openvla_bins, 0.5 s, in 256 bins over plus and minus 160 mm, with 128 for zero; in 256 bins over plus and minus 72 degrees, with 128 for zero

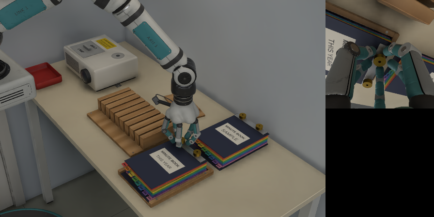R 61 99 1498, -1 83 57, 100 -5 8, 33, tips 0 -25 146, 23 -8 146, 14 20 146, -14 20 146, -23 -8 147. Base. Camera 1756, 1 -82 -57

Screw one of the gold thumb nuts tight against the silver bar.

128 128 128 129 45 71 52 128 128 128 128 128 128 128 128 128 128 128 128 128 128 128 128 128 128
